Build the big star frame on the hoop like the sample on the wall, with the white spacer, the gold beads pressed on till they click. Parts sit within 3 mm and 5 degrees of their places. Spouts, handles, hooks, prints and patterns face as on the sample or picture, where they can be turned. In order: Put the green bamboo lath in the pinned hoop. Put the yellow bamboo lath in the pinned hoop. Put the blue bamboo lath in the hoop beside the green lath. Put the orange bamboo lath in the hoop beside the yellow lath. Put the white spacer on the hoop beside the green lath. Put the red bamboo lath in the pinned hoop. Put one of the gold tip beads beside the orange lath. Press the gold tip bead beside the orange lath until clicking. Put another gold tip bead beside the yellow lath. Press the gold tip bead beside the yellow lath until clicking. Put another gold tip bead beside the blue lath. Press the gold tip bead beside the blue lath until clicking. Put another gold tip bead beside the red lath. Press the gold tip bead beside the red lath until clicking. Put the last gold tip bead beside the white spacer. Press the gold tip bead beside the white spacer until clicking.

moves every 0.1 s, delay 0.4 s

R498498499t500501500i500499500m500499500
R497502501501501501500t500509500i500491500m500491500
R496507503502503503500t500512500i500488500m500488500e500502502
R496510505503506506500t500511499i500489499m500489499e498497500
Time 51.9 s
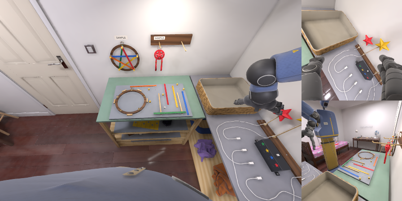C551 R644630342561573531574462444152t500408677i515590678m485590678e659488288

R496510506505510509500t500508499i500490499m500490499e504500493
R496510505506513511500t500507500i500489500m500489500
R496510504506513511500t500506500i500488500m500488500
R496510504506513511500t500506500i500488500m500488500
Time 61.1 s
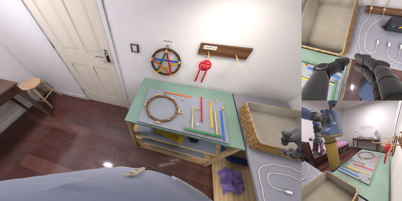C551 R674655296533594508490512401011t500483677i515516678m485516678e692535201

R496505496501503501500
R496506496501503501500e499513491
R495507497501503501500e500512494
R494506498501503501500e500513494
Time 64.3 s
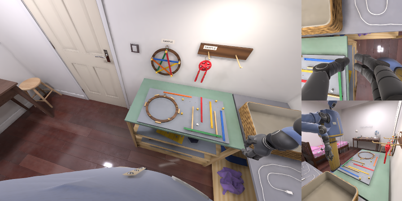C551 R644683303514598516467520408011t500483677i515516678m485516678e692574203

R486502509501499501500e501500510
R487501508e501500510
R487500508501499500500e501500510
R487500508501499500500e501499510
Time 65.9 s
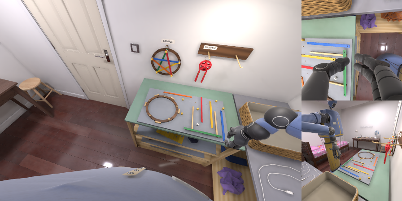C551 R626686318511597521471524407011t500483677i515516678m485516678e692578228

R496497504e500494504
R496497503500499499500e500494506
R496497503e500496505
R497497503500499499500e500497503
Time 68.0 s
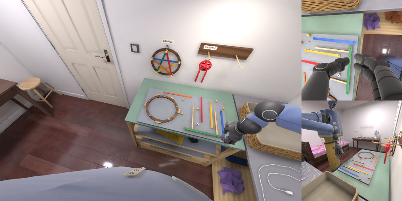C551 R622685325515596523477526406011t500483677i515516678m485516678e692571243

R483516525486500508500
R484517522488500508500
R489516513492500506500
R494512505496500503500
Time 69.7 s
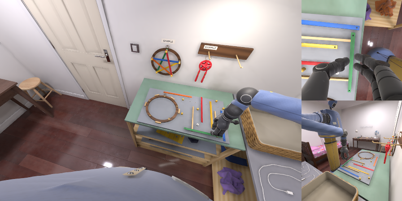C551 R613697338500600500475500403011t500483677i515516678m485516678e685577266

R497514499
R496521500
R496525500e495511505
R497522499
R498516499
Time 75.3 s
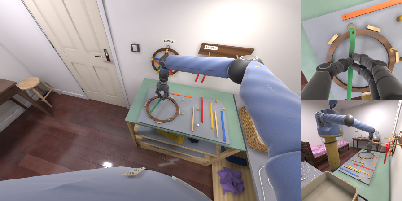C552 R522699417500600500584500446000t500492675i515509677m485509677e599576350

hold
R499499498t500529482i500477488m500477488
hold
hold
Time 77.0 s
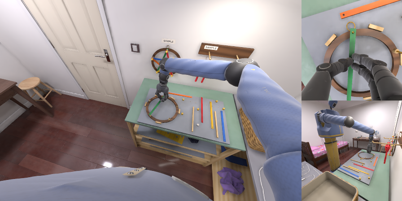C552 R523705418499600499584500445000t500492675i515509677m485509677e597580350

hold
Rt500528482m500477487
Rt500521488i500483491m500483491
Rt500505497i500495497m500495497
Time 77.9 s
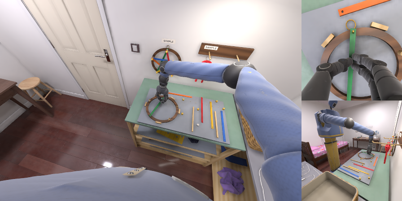C552 R523710418499600499584500445000t500492675i515509677m485509677e596583350

R498497499
R499491499
R501484499501500500500
R509476497505500500500
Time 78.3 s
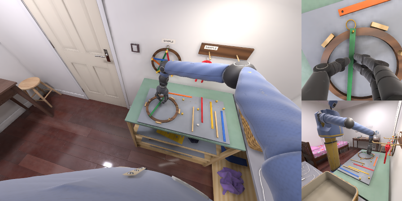C552 R523710418499600499584500445009t500483677i515515678m485515678e596583350

R519472495509499501500
R531478493513498501500
R539488491516497501500
R544496489516497500500
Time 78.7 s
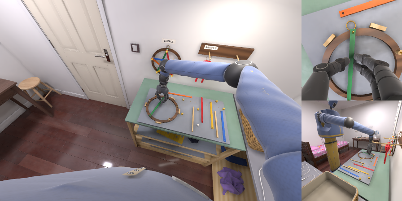C552 R523706418499600500584501445008t500484676i515515678m485515678e598581350

R547497490515496498500
R548498491509496497500
R551499491503496496500
R552499492500496496500
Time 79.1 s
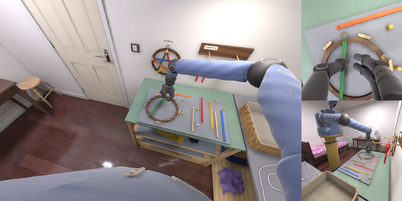C552 R535698416498598518585511448008t500484676i515515678m485515678e620575342

R552500491500495496500e530490477
R553501491500495496500
R553501491499496496500
R552502491499496495500
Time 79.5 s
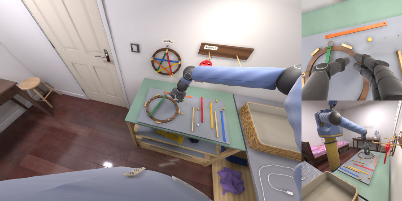C552 R556697412500595532588515455008t500484676i515515678m485515678e639573330

R552502491499496495500
R552502491499496496500
R552502491498496496500
R551502492496496497500e515493483
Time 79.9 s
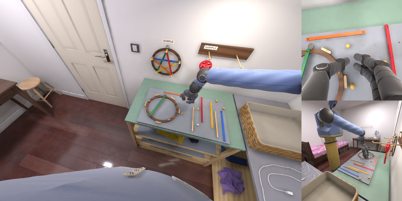C552 R580698409504595532592509462008t500484676i515515678m485515678e652569319

R550502492492496498500
R549501493487496501500
R545501495484497503500
R543503495484498504500
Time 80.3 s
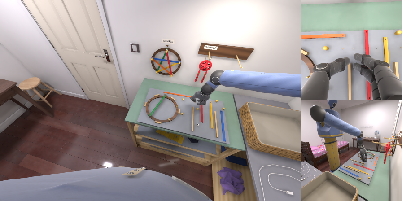C552 R603700405508595531595503467008t500484676i515515678m485515678e662566309

R539505495486499504500
R527508496491499503500
R513509497495500501500
R503506497
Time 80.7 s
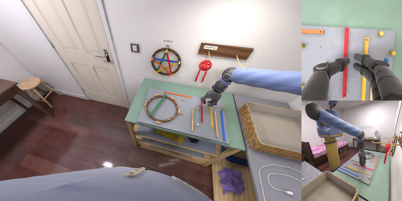C551 R624701403505599515596499473008t500484676i515515678m485515678e664563306

R499501499
hold
hold
hold
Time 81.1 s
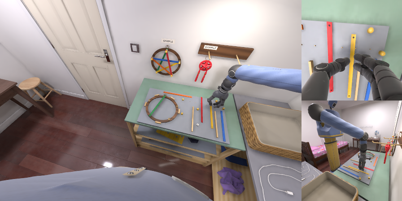C552 R636705400500600500597501474008t500484676i515515678m485515678e662565309

hold
R499497500
hold
hold
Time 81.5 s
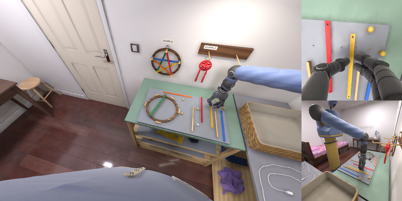C552 R637706400500600500597500474008t500484676i515515678m485515678e661565309

hold
R498504499
R498511498
R498515497
R499516498
R499513498
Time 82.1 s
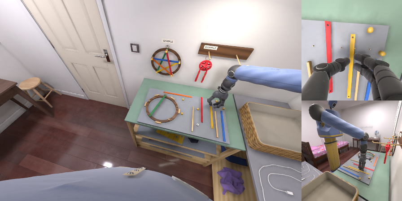C552 R637706401500600500597500474008t500484676i515515678m485515678e661565309

R499507499
R499502499
hold
Rt500504499i500497499m500497499
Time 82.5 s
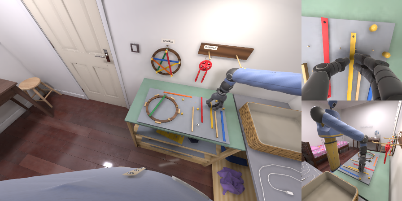C552 R636712400500600500597500474008t500484676i515515678m485515678e660569310

hold
hold
R500499499
hold
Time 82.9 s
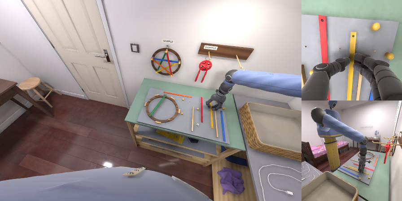C551 R637714400500600500597500474008t500484676i515515678m485515678e660570311

Rm500498500
Ri500498500
hold
Rt500503499
Rm500498499
R499497499
R499491499
R498483499
R490474499500501500500t500502500i500498500m500498500
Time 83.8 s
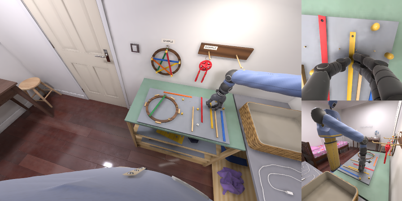C552 R636714400500600500597500474003t500487675i515512677m485512677e660570311

R479470498500504500500t500503499i500498499
R463476498500508500500t500501502i500497501m500498502e495491507
R451484497500512501500t500501502m500498501
R446489497501515504500t500501502i500498501m500497501
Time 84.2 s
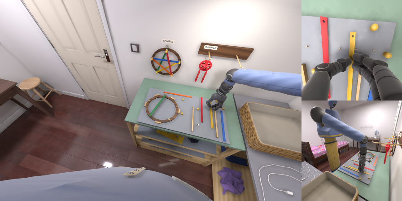C552 R636711400500600500597500474000t500489675i515511677m485511677e661568310

R448491497503516507500t500508496i500493497m500493497
R459493497503513506500t500521489i500483492m500483492
R480496498502507503500t500530481i500476487m500476487
R494498499t500522487i500482491m500482491
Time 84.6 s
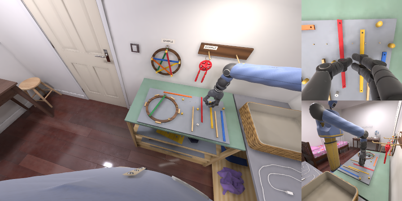C551 R622701400500600501593501464000t500491676i515509678m485509678e660563311

Rt500515491i500488494m500487494
R499499499500500500500t500510494i500492496m500491496
R502499499500500498500t500507495i500495497m500494497
R507499500500499496500t500498499i500503500m500503500
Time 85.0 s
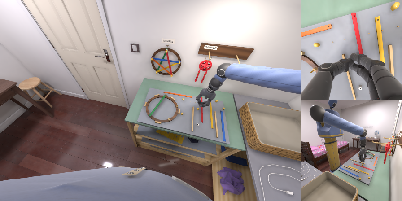C552 R606698399494600505585508448000t500496674i515504676m485504676e661566310

R517500500501496494500t500489502i500510502m500510502
R528502500501492493500t500487502i500512502m500512502
R538502501500489495500t500490502i500509502
R544503502500486497500m500504501
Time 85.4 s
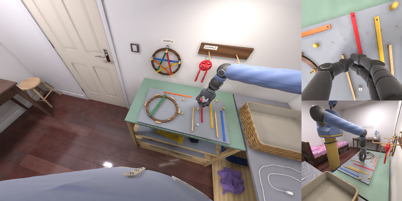C552 R607699399495600505585507447000t500495674i515505676m485504676e661566310

R544505501499485499500m500501500
R540507500497487500500
R528509501497491500500t500501501i500499500
R512510501497496501500m500499500
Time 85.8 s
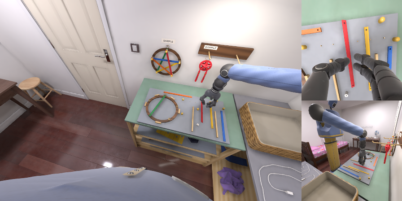C552 R621700399502600505591501459010t500483676i515515678m485516678e662564309

R503507500
R500501499499500500500t500501500
hold
hold
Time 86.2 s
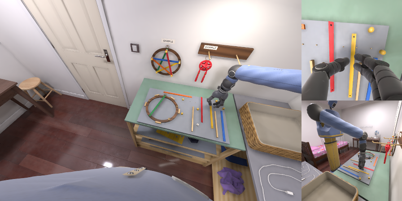C552 R635704400500600502597500475010t500483676i515516678m485516678e663564308

hold
hold
R499499499
hold
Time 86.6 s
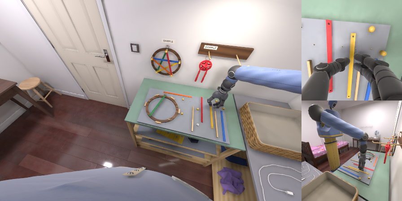C552 R636706400500600500597500475009t500484677i515515678m485515678e662565309

R500499498
hold
R499498499
hold
R498500500
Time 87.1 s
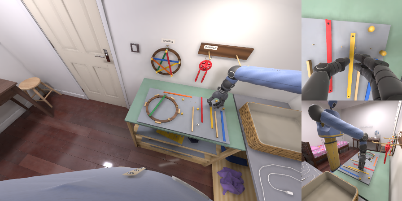C552 R636706400500600500597500475008t500484677i515515678m485515678e662565309

R498508500
R498514500
R498516500
R498513499
R499506499
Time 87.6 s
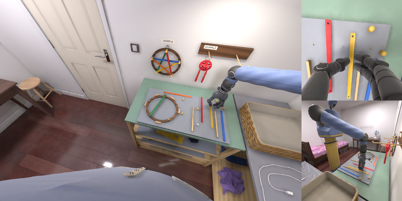C552 R636707400500600500597500475008t500484677i515515678m485515678e662566309

hold
hold
hold
hold
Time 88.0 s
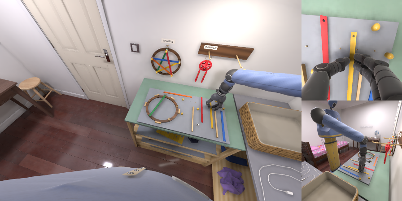C552 R636714400500600500597500475008t500484677i515515678m485515678e660570310

Rt500505500i500495500m500495500
hold
Rt500505500i500495500m500494500
Rt500505498i500496498m500496498
Rt500506498i500494498m500494498
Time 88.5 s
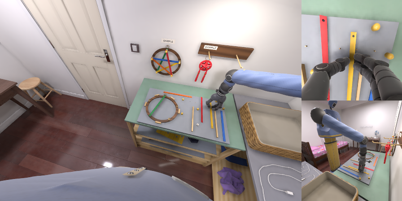C552 R636713400500600500597500475008t500484677i515515678m485515678e660570310

Rt500506498i500494498m500494498
Rt500505498
Ri500495498m500495498
Rt500506497
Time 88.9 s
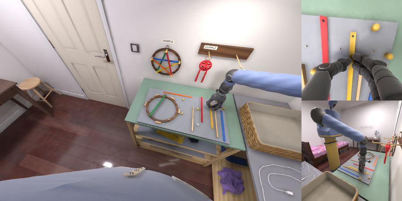C552 R636713400500600500597500475000t500489677i515511678m485511679e660570310

Rt500507497i500494498m500494498
Rt500508496i500494497m500493497
hold
Rt500509496i500492497m500492497
R499498499
R499492499t500511495i500491496m500491496
R498485499
R495477499500501499500t500512494i500490496m500490496
R487474499500502499500e499486503
R472478498500505500500t500514493i500489495m500489495
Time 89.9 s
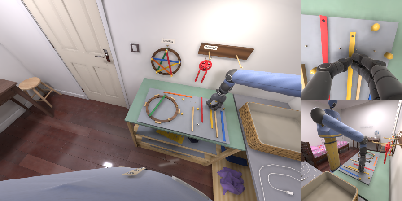C552 R636713400500600500597500475000t500491676i515508678m485508678e660570310

R460483498500508501500
R453488497500512502500t500515492i500488494m500488494
R451490498501515504500
R451491496502516506500t500517491i500487493m500487493
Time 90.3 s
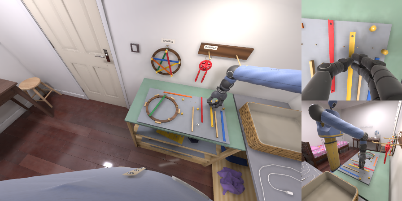C552 R632704400501600501596500473000t500491676i515508678m485508678e662565309

R452491496504516507500
R451491496504516507500t500518490i500486493m500486493
R450492496504516506500
R449493498505516506500t500520490i500485493m500484493e498512500
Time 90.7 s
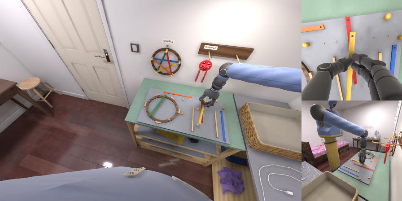C552 R613700399497600502589504455000t500491676i515508678m485508678e660565311

R449495497505517505500e496513502
R449496497504517505500t500521488i500484492m500483492e493515505
R448498496503516503500e488514511
R449500496501516501500t500522487i500482491m500482491e478512521
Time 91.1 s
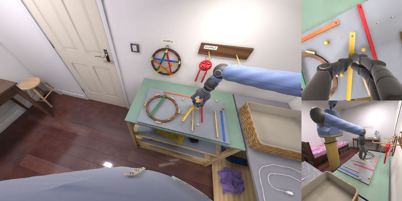C552 R592696398489599510575515435000t500491676i515508677m485508678e661569309

R450501498497516498500
R453501499492514496500t500523486i500481490m500481490
R454503499489511495500
R456506499489508494500t500525486i500480490m500480490
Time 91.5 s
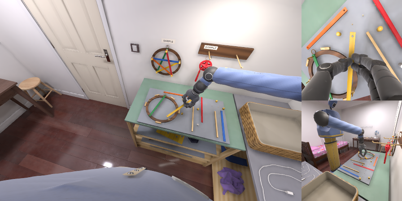C552 R570695397488598518556522420000t500491676i515508678m485508678e657574313

R461508498490506495500e448496537
R475510499493503497500t500526484i500479489m500479489e463489526
R489508500
R497505498t500527483i500478488m500478488
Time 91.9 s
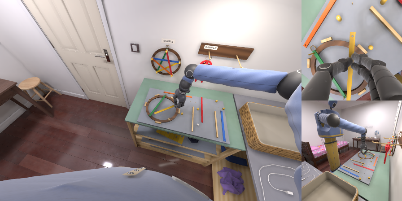C552 R551697396496600508540509409000t500491676i515508678m485508678e640577328

hold
Rt500529482i500477487m500477487
hold
R498499500500500499500t500530481i500476487m500476487
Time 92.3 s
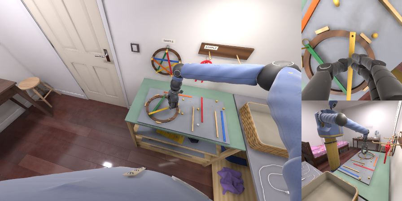C552 R542701395500600500536500407000t500491676i515508678m485508678e625575339

R499500501500501499500
R500501501t500531480i500475486m500475486
R500503500
R500504499
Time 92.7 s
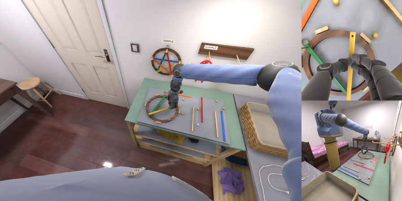C552 R542702396500600500537500407000t500491676i515508678m485508678e624576339

R499505499
R499506500
R499509500
R499509499
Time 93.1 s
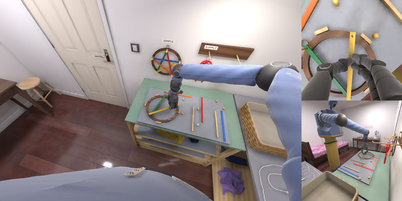C552 R542703396500600500536500407000t500491676i515508678m485508678e624576339

R498505499
hold
hold
Rm500474486
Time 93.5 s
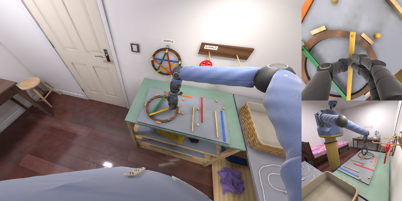C552 R542707396500600500536500407000t500491676i515508678m485508678e623579339

Rt500527483i500479488m500479488
Rt500512493i500491495m500491495
Rt500497499i500503499m500503499
Rt500492501i500506500m500506500
Rt500491502i500507501m500507501
Rt500494501
Rt500498501i500502501m500502501
hold
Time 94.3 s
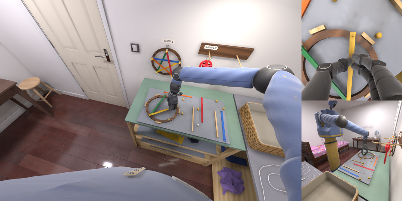C552 R542708396500600500536500407000t500491675i515509677m485509677e623580339

R499494500
R500486499t500501500
R506479496503502500500
R516475491506505501500
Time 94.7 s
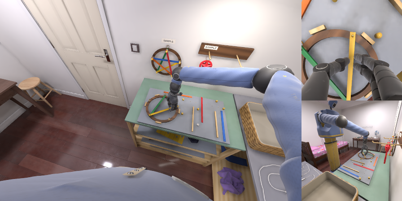C552 R542708396500600500536500407009t500483677i515515678m485515678e623580339

R524479486509509501500
R528489484512512501500
R527496484512513501500
R524499486510514502500e533504472
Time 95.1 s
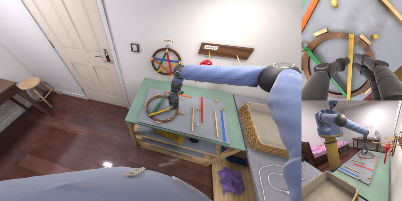C552 R544702395500600503534503406008t500484677i515515678m485515678e626577338

R521499487509515502500
R521499487508516503500
R523499487505517503500
R525499487503518503500
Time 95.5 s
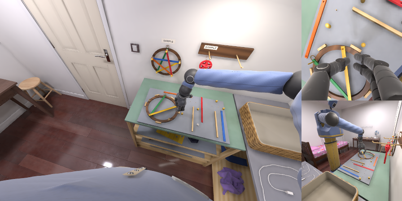C552 R556697390500598519516519403008t500484677i515515678m485515678e643575327

R524500487502518504500
R523500488501517504500
R523500488500517504500
R524500487500518503500e516501480
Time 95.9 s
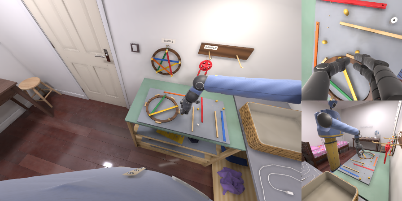C552 R566697385502596528491529405008t500484677i515515678m485515678e654577316

R524500487500518503500e516499480
R524500487500518504500e516500478
R524501487500518504500
R523500487501517503500
